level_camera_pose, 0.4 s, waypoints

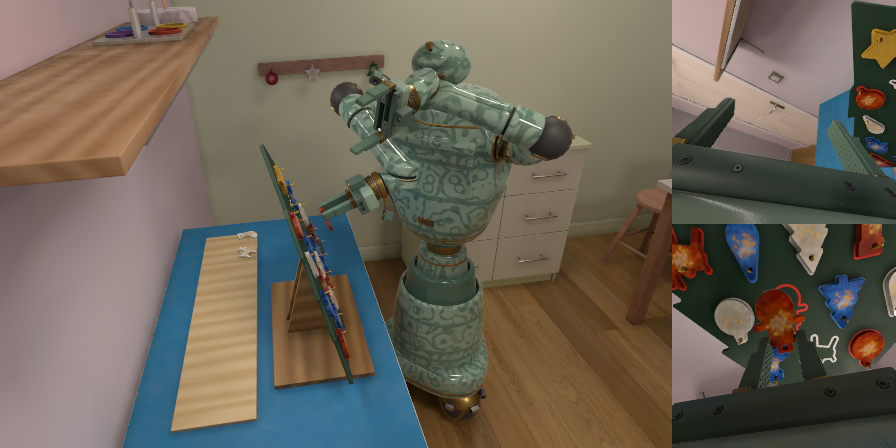R -46 545 1032, -91 37 -18, 21 3 -98, 29. L 36 300 930, -72 16 -67, -11 94 34, 110. Base. Camera 862, -2 49 87, 100 4 0
R489636508409537482521503402029 L509575482428516433489594534110 B500500500

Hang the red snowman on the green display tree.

R487637504406530486514498401000 L509575483428516433489594533110
